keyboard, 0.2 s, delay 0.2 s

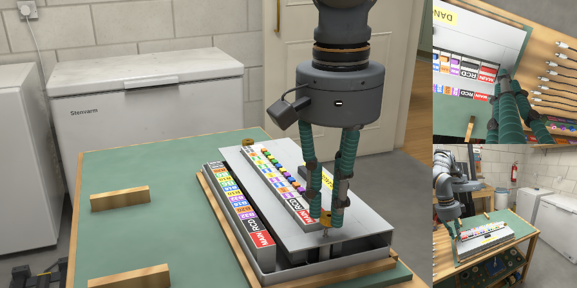R 139 313 478, 0 100 0, 97 0 -26, 22. Base. Camera 428, -2 40 92, 100 5 0

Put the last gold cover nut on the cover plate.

> a2 f4 s1 x12
